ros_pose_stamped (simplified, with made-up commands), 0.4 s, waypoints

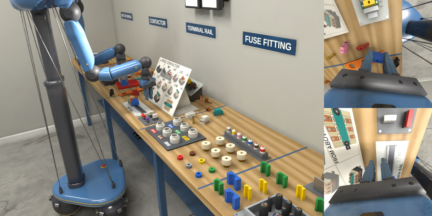R 462 -250 948, -1 1 -100, -92 -40 0, 20. L 334 43 991, 0 0 -100, -99 15 0, 31. Base. Camera 251 -2064 1623, 14 91 -38, 98 -19 -8
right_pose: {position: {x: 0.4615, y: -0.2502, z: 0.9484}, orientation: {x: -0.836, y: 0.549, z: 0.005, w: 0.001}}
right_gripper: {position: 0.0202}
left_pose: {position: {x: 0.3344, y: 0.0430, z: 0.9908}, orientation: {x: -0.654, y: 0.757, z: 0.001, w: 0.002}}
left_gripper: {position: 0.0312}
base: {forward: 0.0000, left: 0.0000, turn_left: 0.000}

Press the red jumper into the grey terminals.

right_pose: {position: {x: 0.5082, y: -0.3083, z: 0.9473}, orientation: {x: -0.860, y: 0.511, z: -0.001, w: 0.002}}
left_pose: {position: {x: 0.3952, y: -0.0477, z: 0.9913}, orientation: {x: -0.782, y: 0.624, z: -0.004, w: 0.000}}
left_gripper: {position: 0.0000}
base: {forward: 0.0001, left: -0.0001, turn_left: 0.000}
